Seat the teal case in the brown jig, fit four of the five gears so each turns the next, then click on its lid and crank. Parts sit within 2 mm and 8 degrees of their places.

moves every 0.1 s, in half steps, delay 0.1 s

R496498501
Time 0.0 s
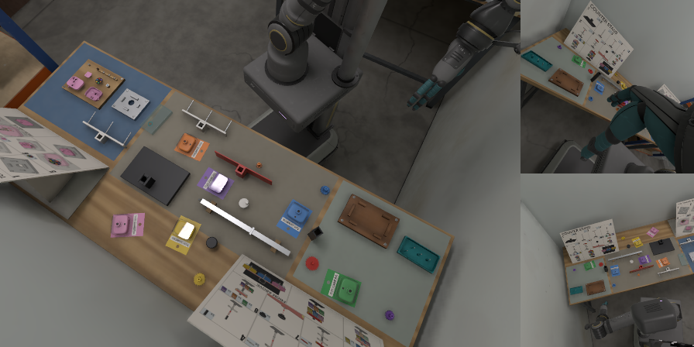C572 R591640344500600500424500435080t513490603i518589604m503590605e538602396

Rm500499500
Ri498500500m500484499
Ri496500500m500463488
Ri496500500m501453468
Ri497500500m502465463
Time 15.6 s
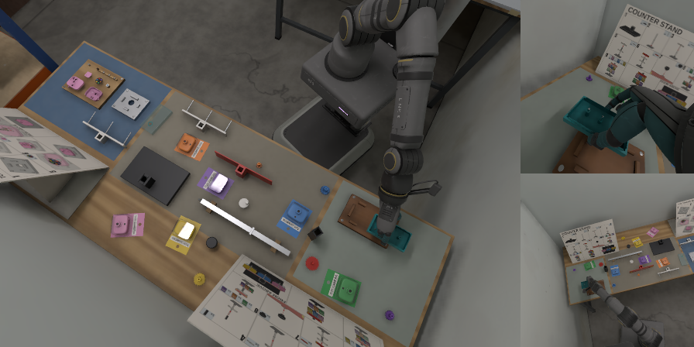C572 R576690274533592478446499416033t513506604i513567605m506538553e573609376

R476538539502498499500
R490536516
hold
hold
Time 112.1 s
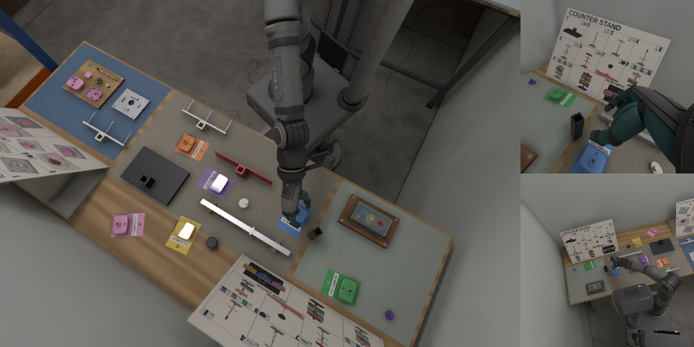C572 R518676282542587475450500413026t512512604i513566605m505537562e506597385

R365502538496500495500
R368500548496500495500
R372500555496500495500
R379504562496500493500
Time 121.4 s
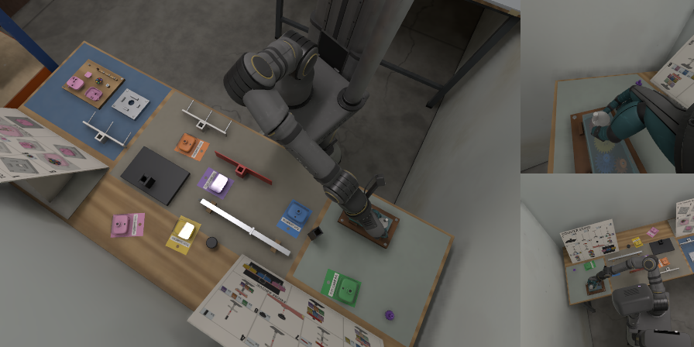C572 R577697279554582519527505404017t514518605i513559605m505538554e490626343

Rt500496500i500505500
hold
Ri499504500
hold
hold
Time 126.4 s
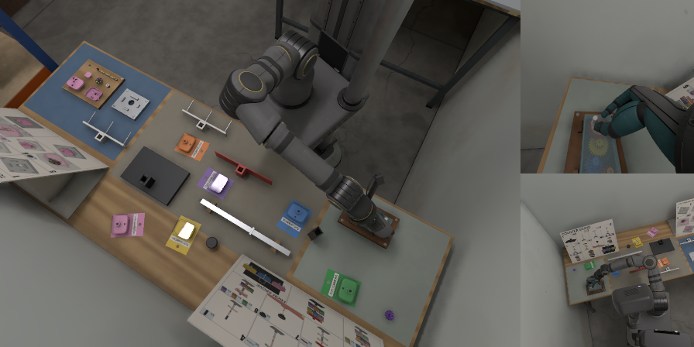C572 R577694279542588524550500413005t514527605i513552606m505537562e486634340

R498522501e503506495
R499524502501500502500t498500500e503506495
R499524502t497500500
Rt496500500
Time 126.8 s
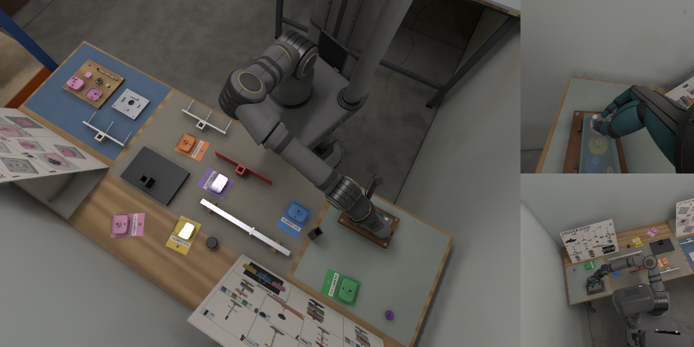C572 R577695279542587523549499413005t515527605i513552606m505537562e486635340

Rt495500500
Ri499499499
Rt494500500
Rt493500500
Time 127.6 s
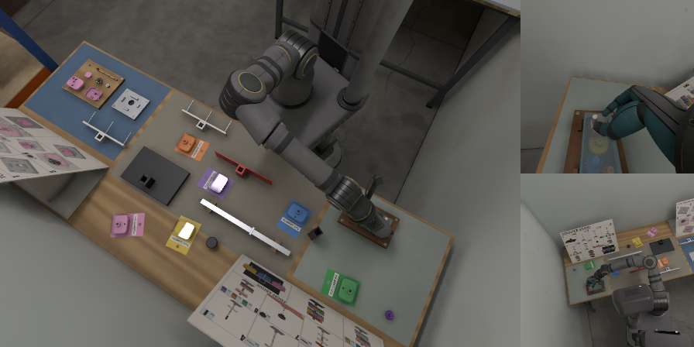C572 R577695279542588524550500413010t515524604i512558605m505537562e486635340

R488442493t498476499i501519500
R473436487t504486500i501512500
R460438479t505495501
R456446478
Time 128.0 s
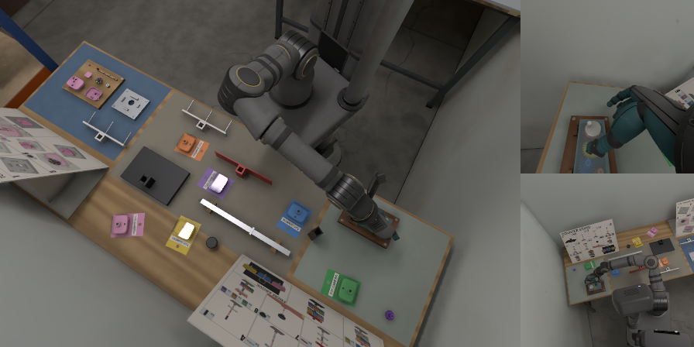C572 R574686277541588524549500413049t510497604i513581605m505537562e485633342

R461456480
R473472487
hold
hold
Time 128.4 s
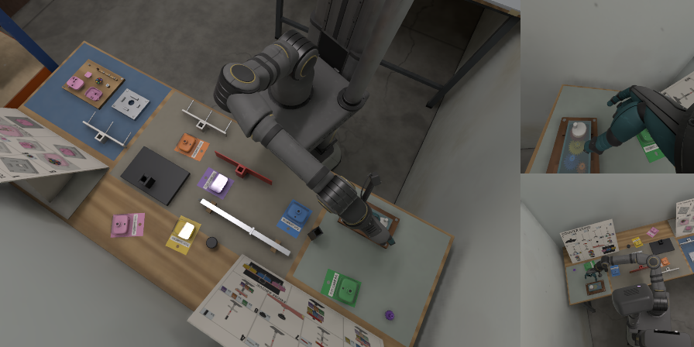C572 R569679274542588524550500413049t512497605i513581605m505537562e483633343

hold
hold
R509512508t500505500i499492501
R519526513t500511500i499486501
R529540520t500511500i500487500e508504491
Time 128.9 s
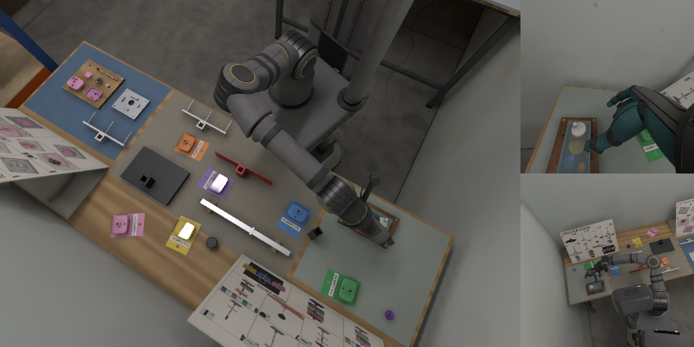C572 R569680274541588524550500413044t513500605i512577605m505537562e483633343

R534546523t500510500i500490500
R534546523t500509500i500490500
R529538520t500509500i500488500
R517522514t500509500i500488500
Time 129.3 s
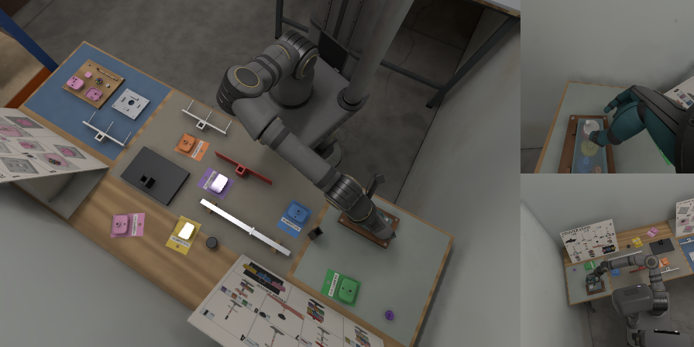C572 R575688278541588524550500413024t512513605i512562606m505537562e484634342

Rt500510500i500493500
Rt500505500
Rt500505499i501493498m500500499
Rt500502500i500499500m499500500
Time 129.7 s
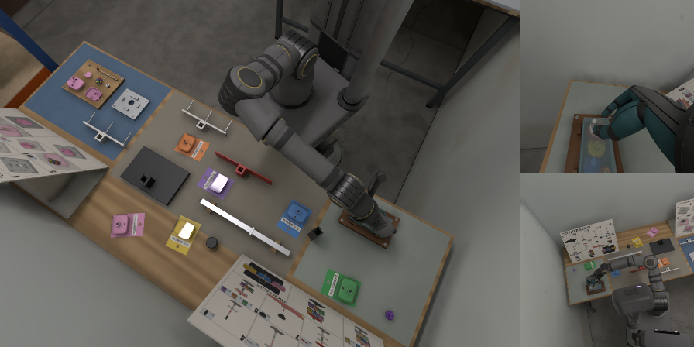C572 R577690279541588524550500413010t513522605i513553606m505537562e486633341

Rt500501500i500499500m500500501
Rt501505499i501496499m500500499
Rt500501500i500501500m500500501
Rt500502500
Rm500500501
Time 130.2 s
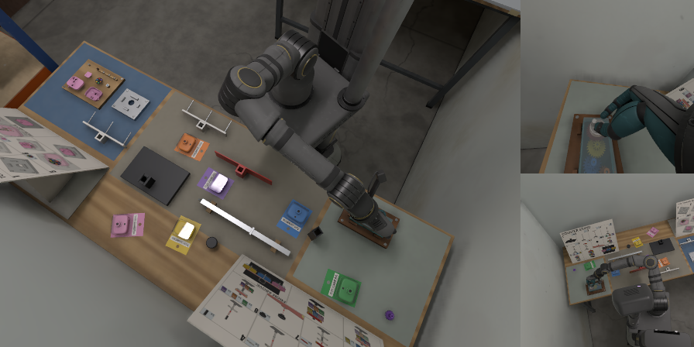C572 R577690279541588524550500413005t513526604i513550605m505537562e486633341

hold
hold
R500512500
R500522500
R498526501
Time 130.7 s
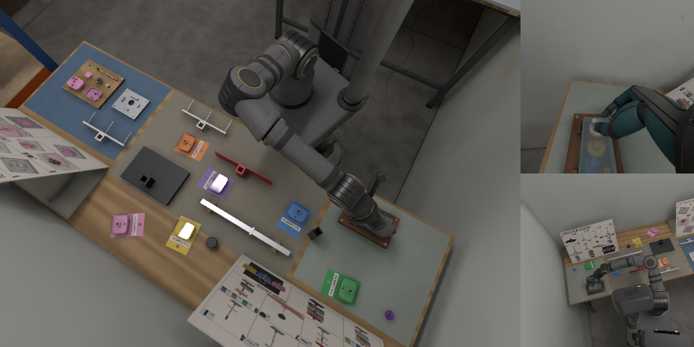C572 R577691279541588524549500413005t513526604i513551605m505537563e486633341

R499522502
R499518502
R499514502
R499516502
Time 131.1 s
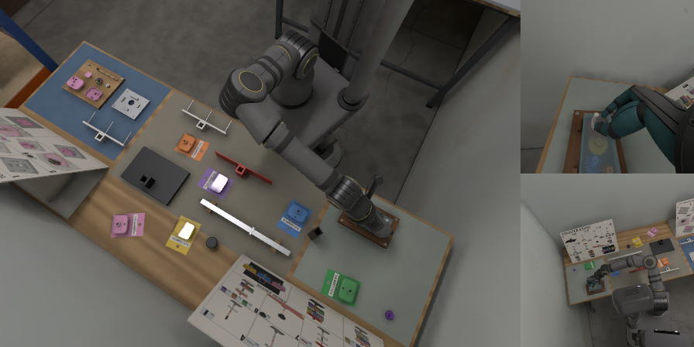C572 R577694279542588523549500413005t513527604i513552605m505537563e486634340

R499520502
R499524502
R499528502t498500500i499501500
hold
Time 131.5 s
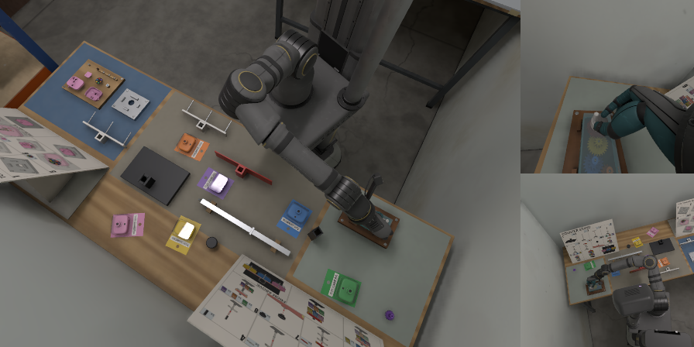C572 R577695279543588523549499413005t514526604i514551605m505537563e486635340

R499528504t497501500
Rt498503500i499498500m500500499
Rt499508498i501493498m500500497
Rt499513496i501488496
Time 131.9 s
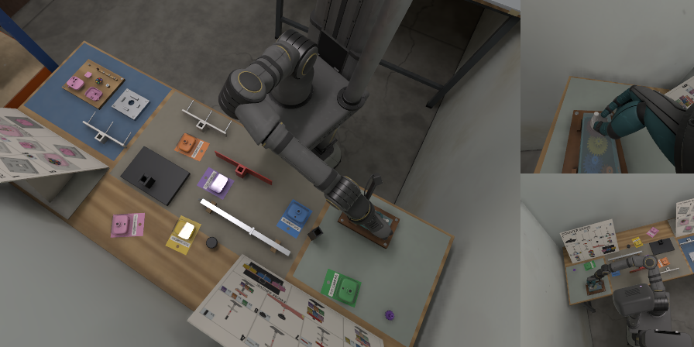C572 R577695279543588523549498413005t515527604i514551605m505537562e486635340

Rm500500497
R499518504t498509497i500492497m500500499
R499498504t497494501i499507502m500500501
R497478503t497477501i499524502m500500502
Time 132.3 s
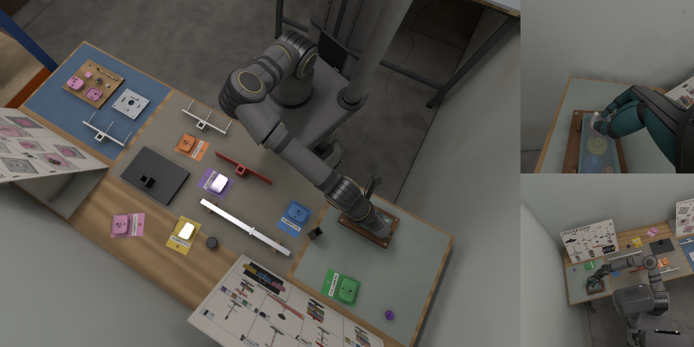C572 R577695278543588523549499413004t515527604i513551605m505537560e486635340

R494458500t497471501i499529501
R483440493t499475499i500525498m500500502e487494512
R466434483t500488498i500511498
R456438478t500496499i500503499
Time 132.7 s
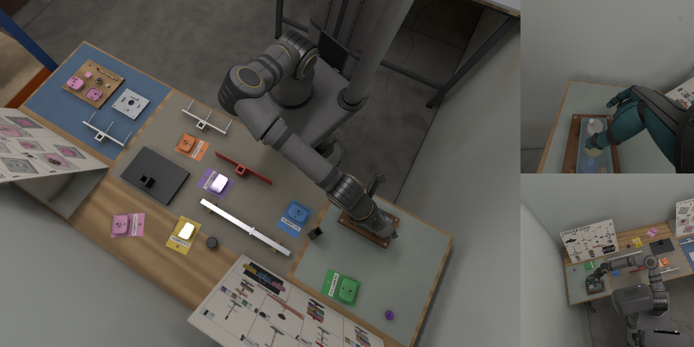C572 R575688278541588524550500413046t513500605i513580605m505537562e485633342

R455448476
R465464481
hold
R491492497
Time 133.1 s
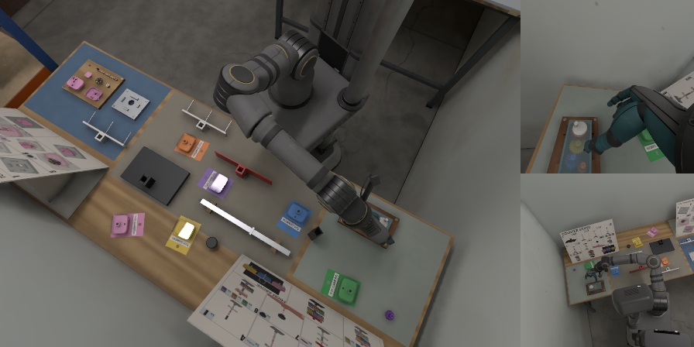C572 R568680274542588524550500413048t513498604i513581605m505537563e482634343

hold
hold
hold
R509512508t500506500i500493500
R521524515t500512500i500488500
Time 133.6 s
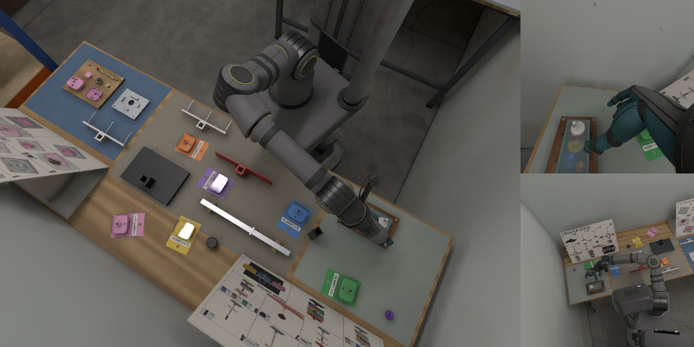C572 R568680274542588524549500413048t513498604i513581605m505537563e482634344

R534538521499502498500t500512500i500487500
R539546524t500511500i500487500
R536544523t500510500i500488500
R529536520t500509500i500488500
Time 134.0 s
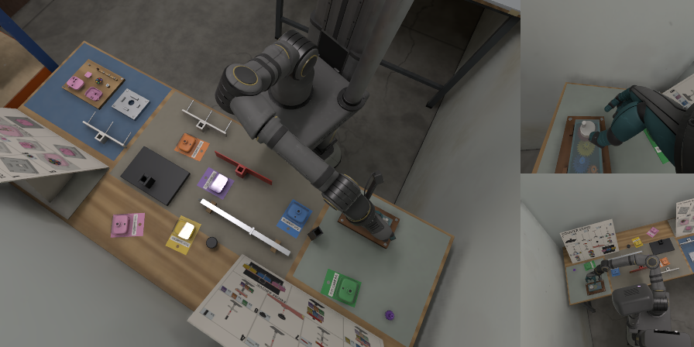C572 R574686277542588523549500413026t513512605i512564605m505537563e484633343

R517522514t500508500i500489500
Rt500510500i500495500
Rt500502500
Rt501504499i501494499m500500499
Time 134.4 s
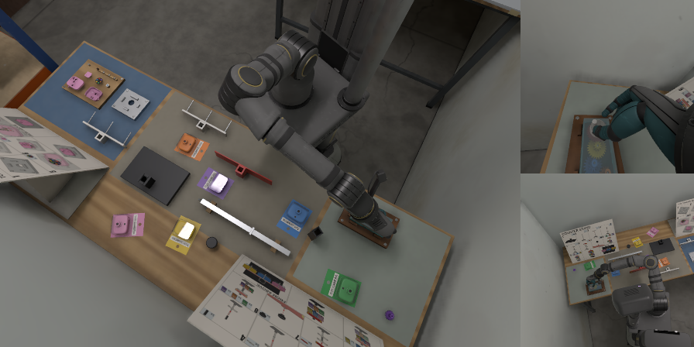C572 R577690279542588523549500413010t512522605i513554605m505537563e486632342

Rt500501500i500498500m500499500
Ri500499500m500499500
Rt501507499i501495499m500500499
Rt500501500i500501500m500501500
Rt500505499i500496499m500500499
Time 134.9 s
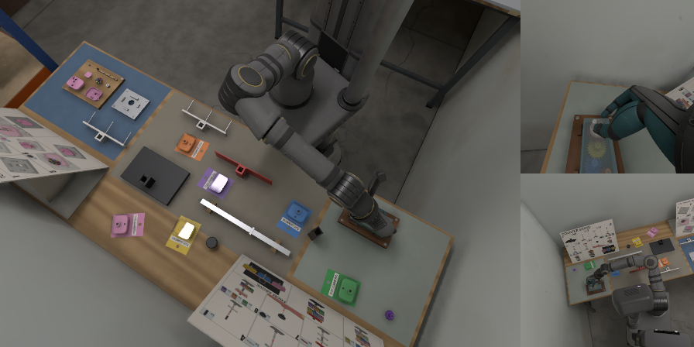C572 R577690279542588523549500413005t513525604i513550605m505536562e486632342

Rt499500501i499503501m500500501
hold
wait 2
R498500501
R498512501
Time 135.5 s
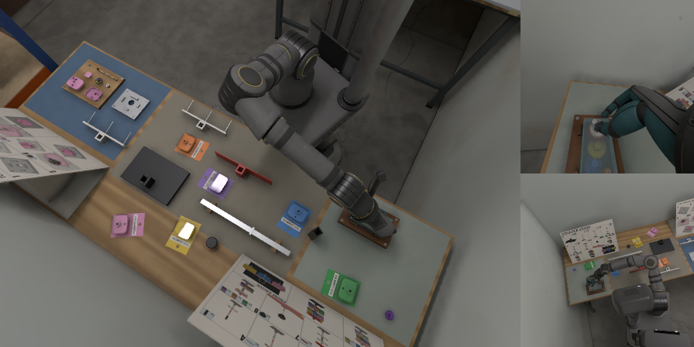C572 R577690279542588523549500413004t512527605i513551606m505537563e486632342

R498524501
R499526502
R499522502
R501516502
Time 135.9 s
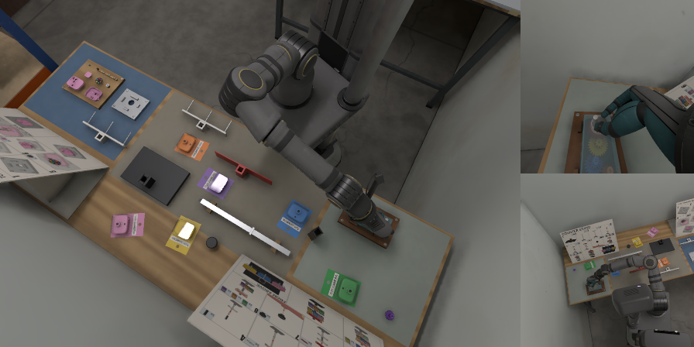C572 R577694279542587523549500413004t512527605i513551606m505537563e486633341

R498516501
R498520501
R498524501501500502500t500500499i500501500
R499530502
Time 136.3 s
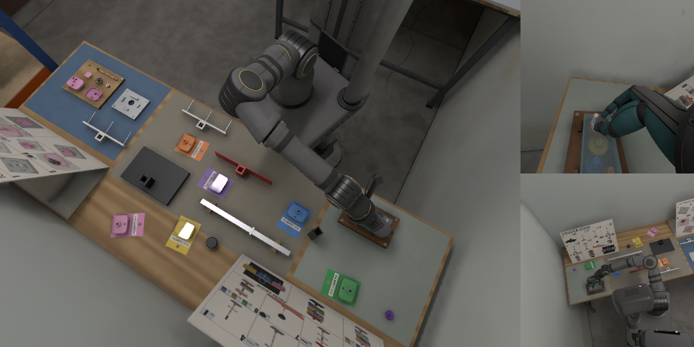C572 R577694279543587523549499413005t513526605i513551605m505537563e486634340

R499534502
Rt498501500
Rt497500500i499500500
Rt498505499i500495499m500500499
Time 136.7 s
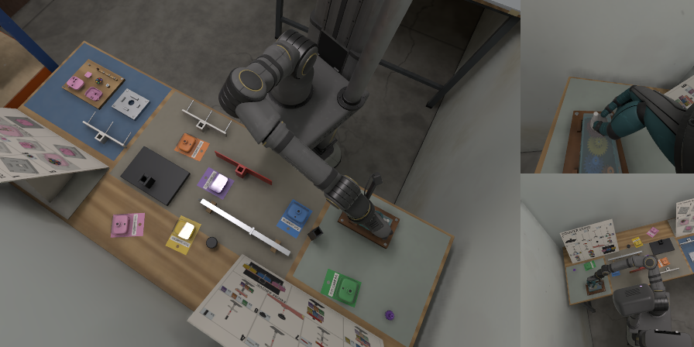C572 R577695279543587522549498413005t516526604i514552605m505537563e486634340

Rt498510497i501490497m500500497
Rt498512496i501487495
Rm500500497
R502520506t497509498i500491497m500500499e501508496
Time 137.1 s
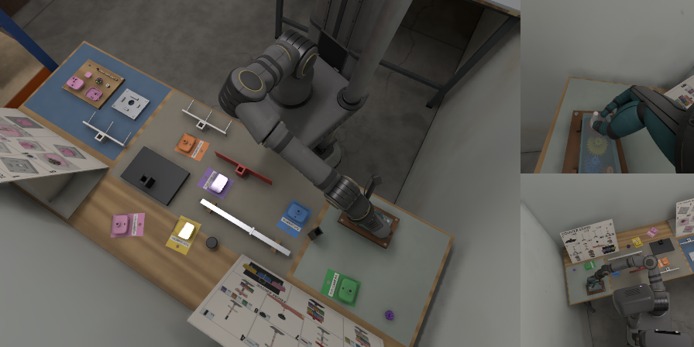C572 R577695278544587522548498413004t517527604i515551605m505537560e486634340

R502500506t496494502i498507502m500500501e498502501
R499480502t496477502i498526503m500500502e497494505
R494458500t497471500i499532501
R483440493t498476498i500529498m500500502
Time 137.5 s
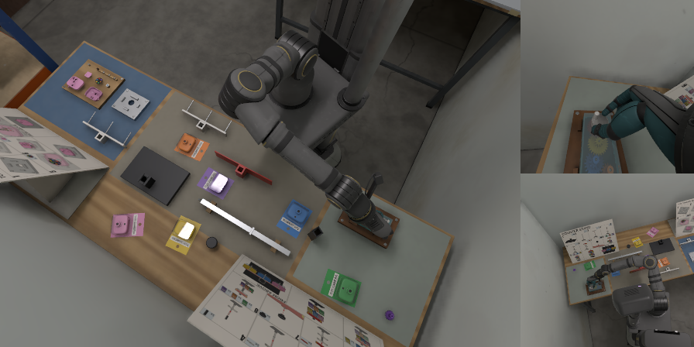C572 R577694279542588523549500413023t514514606i512564607m505537561e486635341

R466432483t499488498i500512498
R458436477t500496500i500503500
R456446478t500499500
R465462481
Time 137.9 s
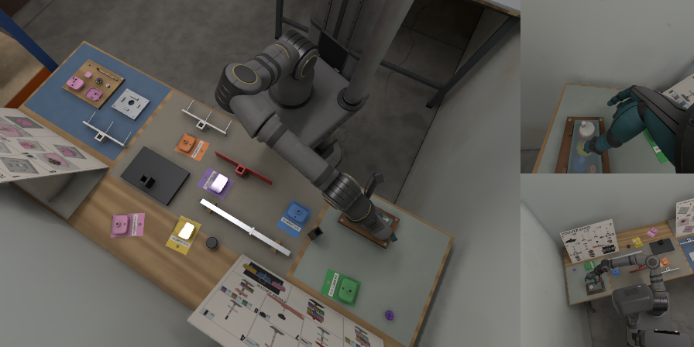C572 R572683276542588523549500413049t513497604i513582605m505537562e484633343

R478478490i500499500
hold
hold
hold
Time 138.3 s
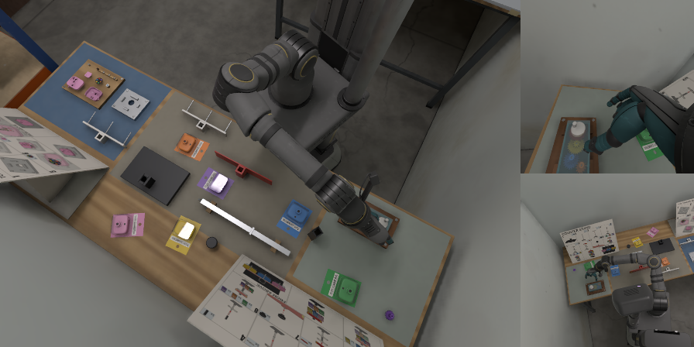C572 R568679274542588523549500413048t513498604i513581605m505537562e482633344

hold
hold
hold
hold
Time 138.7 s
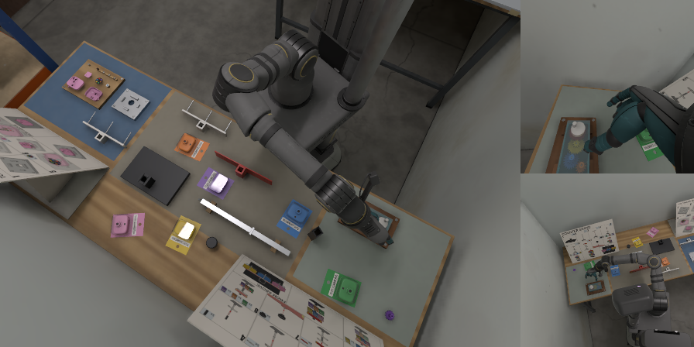C572 R568679274542588523549500413048t513498604i513581605m505537562e482633344

hold
hold
hold
hold
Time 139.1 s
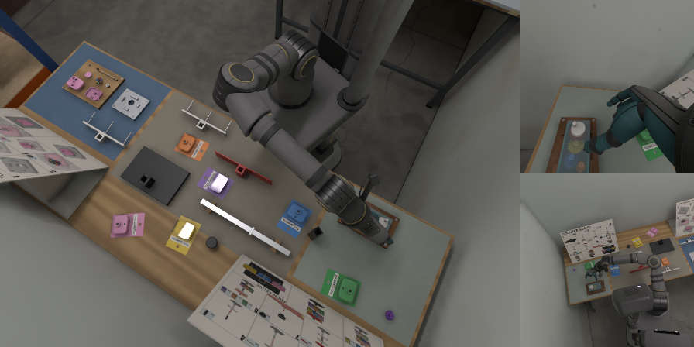C572 R568679274542588523549500413048t513498604i513581605m505537562e482633344

done
